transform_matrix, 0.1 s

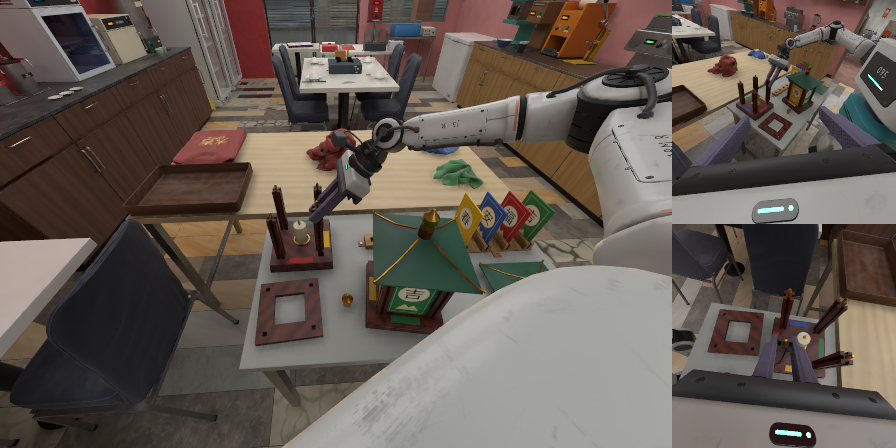R 542 -231 203, 30 56 -77, 88 -47 0, 23. L 415 236 436, 5 -90 -44, -94 -20 29, 128. Base. Head -32 45. Camera 139 -43 608, 60 -37 -71, -53 -85 0
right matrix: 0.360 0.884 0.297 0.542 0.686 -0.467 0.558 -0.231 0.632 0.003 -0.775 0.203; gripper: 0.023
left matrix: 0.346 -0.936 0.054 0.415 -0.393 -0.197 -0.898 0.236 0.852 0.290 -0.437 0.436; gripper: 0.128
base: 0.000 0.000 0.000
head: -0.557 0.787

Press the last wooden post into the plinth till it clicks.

right matrix: 0.360 0.884 0.298 0.541 0.686 -0.467 0.557 -0.231 0.632 0.003 -0.775 0.203; gripper: 0.000
left matrix: 0.347 -0.936 0.054 0.415 -0.393 -0.197 -0.898 0.236 0.852 0.290 -0.436 0.436
head: -0.554 0.787
